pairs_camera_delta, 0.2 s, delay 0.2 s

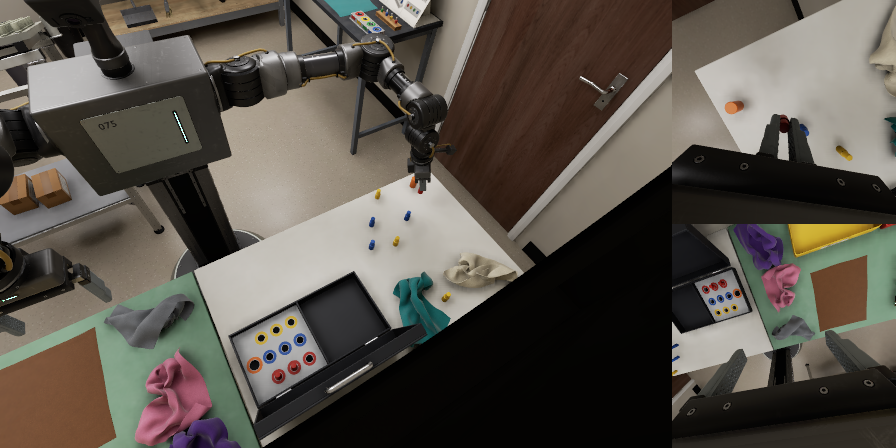R -418 131 526, -5 55 84, -89 35 -28, 110. L 287 -129 1138, 22 56 80, -13 83 -54, 13. Base. Camera 1835, 5 -54 -84

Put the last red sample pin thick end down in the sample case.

R: position x=+0 y=+1 z=+0 rotation rx=+0.1 ry=+0.0 rz=+0.0 | L: position x=-38 y=+74 z=-53 rotation rx=-0.2 ry=+4.1 rz=+7.0 grip=-3 | base forward=+0 left=+0 turn_left=+0.0
